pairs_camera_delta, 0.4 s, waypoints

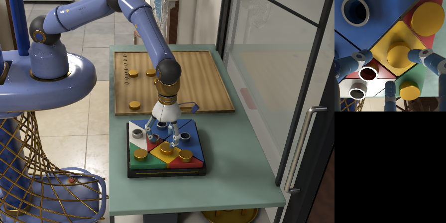R -5 86 1366, -4 82 58, -42 51 -75, 58, tips 0 -37 147, 32 18 147, -32 18 147. Base. Camera 1796, 5 -82 -58

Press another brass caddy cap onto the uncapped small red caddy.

position x=-61 y=-93 z=+118 rotation rx=+0.2 ry=-11.6 rz=-7.7 grip=+8 thumb thumb_x=+0 thumb_y=-4 thumb_z=+0 index index_x=+4 index_y=+3 index_z=+0 middle middle_x=-3 middle_y=+2 middle_z=+1
